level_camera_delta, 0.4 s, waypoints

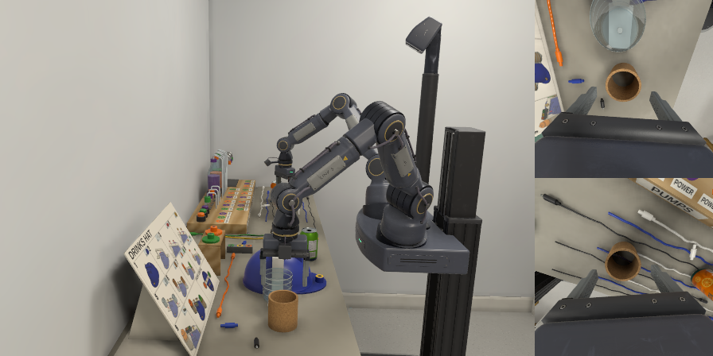R 87 522 2055, 0 100 0, -47 0 88, 96. L 53 520 1110, 0 100 1, 100 0 -5, 97. Base. Camera 648, 0 22 98, 100 -2 0

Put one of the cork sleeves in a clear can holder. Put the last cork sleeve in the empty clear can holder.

R504544498501502499500 L498546499499500501500 B500500500
